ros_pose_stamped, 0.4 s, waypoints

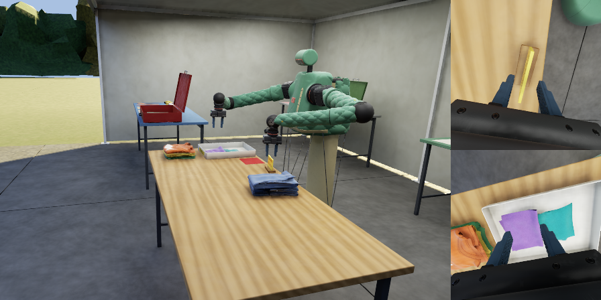R 752 -94 191, 3 0 -100, -100 2 -3, 51. L 567 445 105, 1 0 -100, -98 22 -1, 42. Base. Camera 1480 2219 644, -31 -91 -25, -95 32 3
right_pose: {position: {x: 0.7520, y: -0.0944, z: 0.1905}, orientation: {x: -0.700, y: 0.713, z: -0.013, w: 0.012}}
right_gripper: {position: 0.0511}
left_pose: {position: {x: 0.5675, y: 0.4448, z: 0.1051}, orientation: {x: -0.625, y: 0.780, z: -0.003, w: 0.002}}
left_gripper: {position: 0.0419}
base: {forward: 0.0000, left: 0.0000, turn_left: 0.000}

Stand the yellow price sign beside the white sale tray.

right_pose: {position: {x: 0.7523, y: -0.0943, z: 0.1903}, orientation: {x: -0.700, y: 0.713, z: -0.012, w: 0.012}}
left_pose: {position: {x: 0.5675, y: 0.4449, z: 0.0580}, orientation: {x: -0.625, y: 0.780, z: -0.003, w: 0.002}}
